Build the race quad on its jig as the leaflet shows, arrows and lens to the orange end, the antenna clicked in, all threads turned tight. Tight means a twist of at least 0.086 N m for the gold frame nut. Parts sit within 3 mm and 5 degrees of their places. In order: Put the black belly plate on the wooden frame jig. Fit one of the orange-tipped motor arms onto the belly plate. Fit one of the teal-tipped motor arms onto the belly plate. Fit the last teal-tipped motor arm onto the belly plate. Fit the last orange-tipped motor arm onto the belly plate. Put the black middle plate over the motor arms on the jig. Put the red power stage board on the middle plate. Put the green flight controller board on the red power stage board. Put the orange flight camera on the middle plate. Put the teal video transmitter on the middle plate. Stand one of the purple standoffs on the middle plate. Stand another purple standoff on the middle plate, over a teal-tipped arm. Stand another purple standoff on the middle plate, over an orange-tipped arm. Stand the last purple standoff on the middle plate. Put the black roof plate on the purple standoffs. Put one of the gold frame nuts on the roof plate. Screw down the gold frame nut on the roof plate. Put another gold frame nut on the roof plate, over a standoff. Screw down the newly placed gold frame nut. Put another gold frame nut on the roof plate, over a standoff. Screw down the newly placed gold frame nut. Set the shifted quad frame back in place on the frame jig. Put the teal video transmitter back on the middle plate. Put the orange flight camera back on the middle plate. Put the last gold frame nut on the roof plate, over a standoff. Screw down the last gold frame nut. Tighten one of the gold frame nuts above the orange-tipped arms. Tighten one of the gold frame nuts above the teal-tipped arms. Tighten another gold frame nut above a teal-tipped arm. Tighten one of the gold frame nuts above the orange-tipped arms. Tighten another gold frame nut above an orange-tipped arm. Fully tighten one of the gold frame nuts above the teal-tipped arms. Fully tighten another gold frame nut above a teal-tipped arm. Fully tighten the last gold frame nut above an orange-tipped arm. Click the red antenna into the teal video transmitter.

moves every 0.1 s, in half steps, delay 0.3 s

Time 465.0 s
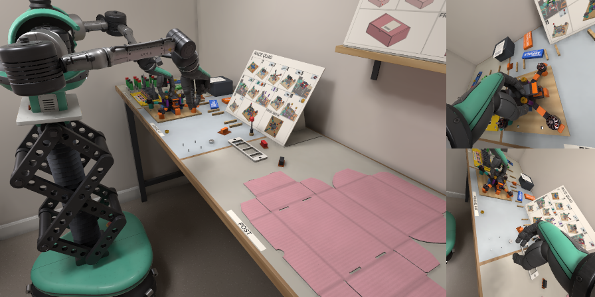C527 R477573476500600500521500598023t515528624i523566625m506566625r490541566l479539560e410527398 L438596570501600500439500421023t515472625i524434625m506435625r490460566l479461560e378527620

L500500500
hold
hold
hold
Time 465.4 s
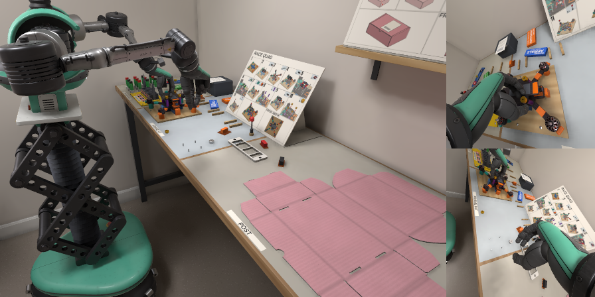C527 R477573476500600500521500598023t515528624i523566625m506566625r490541566l479539560e410527398 L438597570500600500442500418023t515472625i524434625m506435625r490460566l479461560e379528619

L500502500
hold
hold
Li500500501
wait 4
L500502500
hold
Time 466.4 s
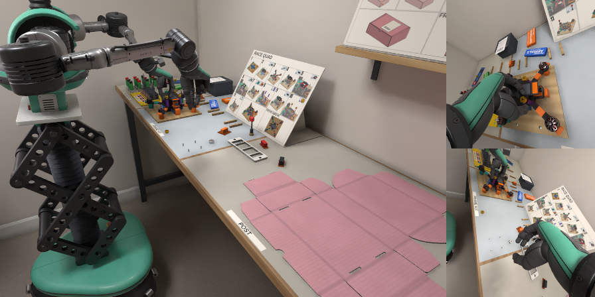C527 R477573476500600500521500598023t515528624i523566625m506566625r490541566l479539560e410527398 L438597570500600500442500419023t515472625i524435626m506435625r490460566l479461560e379528619

hold
L498502499
Lt500496499i500504499m500502500
L500502500t500493499i500506499m500505500
L500500500t500494500i500506500
L501500498m500505500
Lt500502500i500504500m500505500e501496498
Lt500497498i499501499m500501499
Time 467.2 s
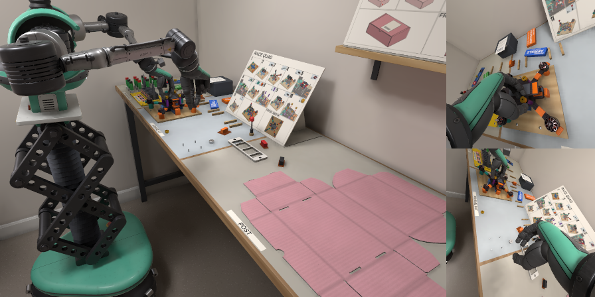C527 R477573476500600500521500598023t515528624i523566625m506566625r490541566l479539560e410527398 L438597570500600500442500419015t515468624i524438625m507438625r490460566l479461560e379528619

L500502500500504500500t501492498i499502499m500501499r500500498l500500498
L500502500500522500500t501488497i499504499m499503498r500500497
L499502502500544500500t501490497l501500497
L499500502500572500500t501491497i499505498m500504498r500500497e448480538
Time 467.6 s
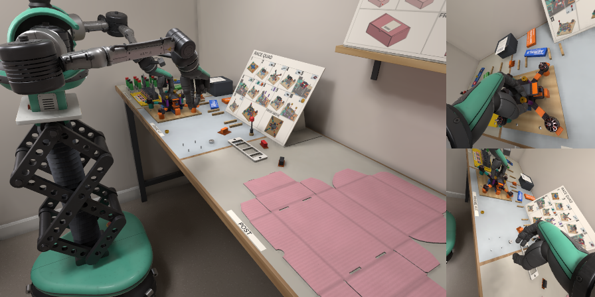C527 R477573476500600500521500598023t515528624i523566625m506566625r490541566l479539560e410527398 L438597570500600500442500419011t515467624i524441625m507441625r490460566l479461560e380527619

L499500502500594500500i499506498r500500497l501499497
L501500503500606500500t500491498e419480546
L501500503500606500500m500503499r500500497l500500498
L500500500500598500500t499491497i499505498l500500498
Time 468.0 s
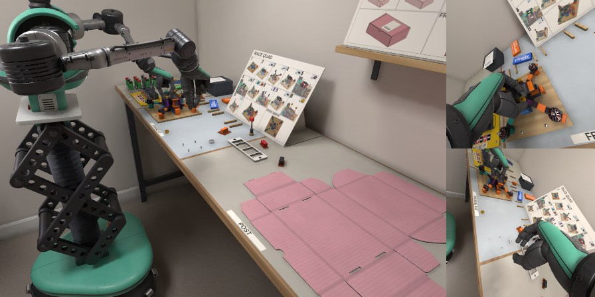C527 R477573476500600500521500598023t515528624i523566625m506566625r490541566l479539560e410527398 L438597569500600500415500448007t516464624i523442625m506443624r490460562l479461556e373525624

L498502499499590502500r500499497l500500498e468466510
L500500500497580501500
L502498501498570499500t501494498i500503499r500499498l500499498
L502498501498562499500r500499498
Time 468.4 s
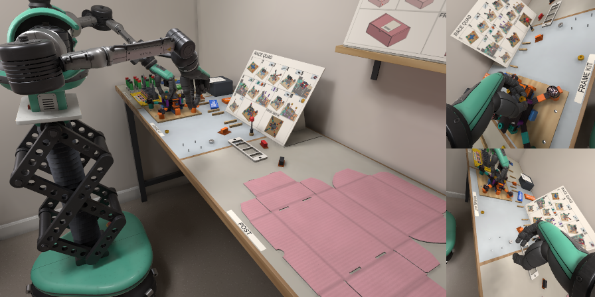C527 R476573476500600500521500598023t515528624i523566625m506566625r490541566l479539560e410527398 L438597570499600501402499520006t516463624i523442625m506443624r490460559l479460553e359522632

L502498501498562499500t500494498e500528504
L503498499498568499500t499494498r500498499l500499499
L501498498498576499500
L501498498498584499500
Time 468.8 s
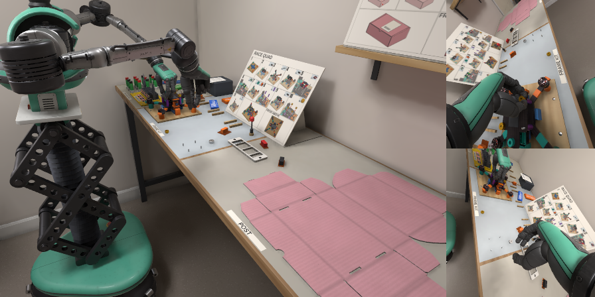C527 R477573476500600500521500598023t515528624i523566625m506566625r490541566l479539560e410526398 L438597570499600500424499564002t517461623i524444624m506444624r490458556l479459551e357516631

L499498497500596500500
L499498497500604500500e569528464
L499498497500608500500
L499498497500608500500e580510443
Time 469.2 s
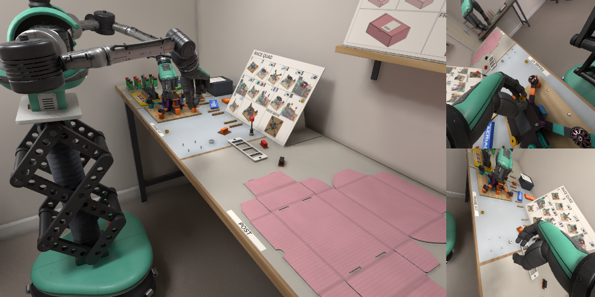C527 R477573476500600500521500598023t515528624i523566625m506566625r490541566l479539560e410526398 L438597570500600500471500596005t517463623i524443625m506443624r490457556l478458550e361527631

L499500497500608500500
L499500497502602501500e569500434
L498500499502582501500
L498498499502558501500
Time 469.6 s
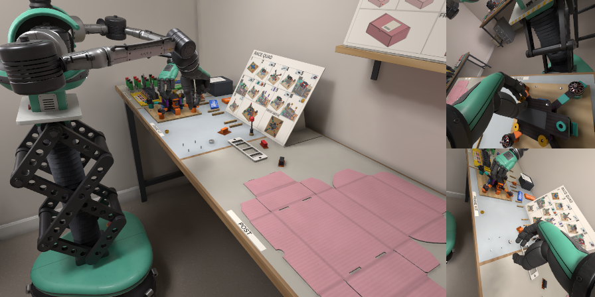C527 R477573476500600500521500598023t515528624i523566625m506566625r490541566l479539560e410527398 L439597570500600499546500589007t517464624i524442625m506442624r490457556l478458550e376532622

L498498499503530499500t500493498
hold
Lt500492497
hold
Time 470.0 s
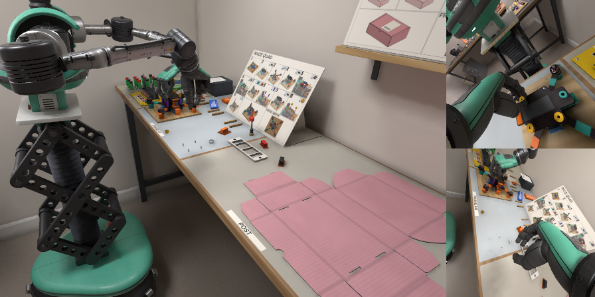C527 R477573476500600500521500598023t515528624i523566625m506566625r490541566l479539560e410527398 L439597570500600499585501553003t516462623i524444624m506444623r490456556l479458550e387532611

L498500499t500495499i499502500
Lt500499500i500501500m500501500
Lt500501500i500500499m500499500
Li500498500m500498500
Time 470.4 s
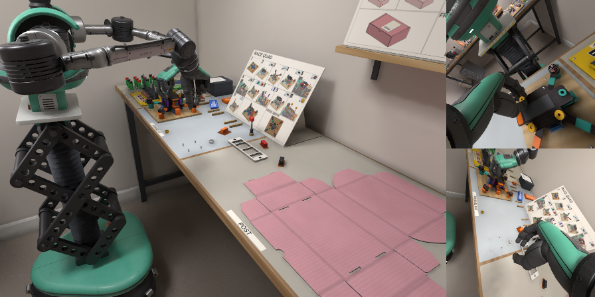C527 R477573476500600500521500598023t515528624i523566625m506566625r490541566l479539560e410527398 L439597570501600499585500552003t516462623i524444624m506444623r490456556l479458550e388532610

Lt500502500i500497500m500497500
Lt500503500i500496500m500496500
Lt500506500i500495500m500494501r500502503l500501503
Lt499508501i500495501m500494502r500501505l500502505
